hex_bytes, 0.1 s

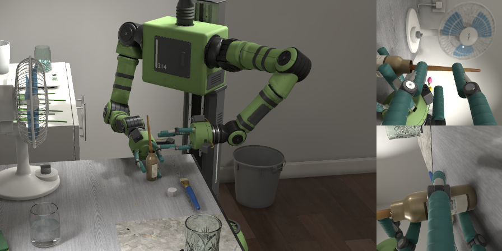R -74 855 1767, 37 24 -90, -54 84 0, 59. L -48 756 1774, -97 1 -25, 12 -88 -47, 38. Camera 895, 1 37 93, 100 -4 0

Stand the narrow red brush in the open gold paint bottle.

7FF7F879280080080064E7D284E74F800800800A0C
